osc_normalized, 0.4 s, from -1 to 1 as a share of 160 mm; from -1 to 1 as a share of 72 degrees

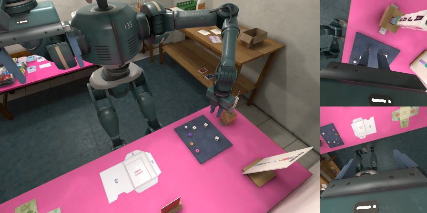R 416 -220 487, 0 0 -100, 0 -100 0, 110. L 468 298 100, 0 1 -100, 98 20 0, 24. Base. Camera 817 -159 702, -61 31 -73, 47 88 -3

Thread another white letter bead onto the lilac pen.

[0.000, 0.000, 0.000, 0.000, 0.000, 0.000, -1.00, -0.047, -0.172, -0.297, -0.001, 0.000, 0.076, 0.57, 0.000, 0.000, 0.000]
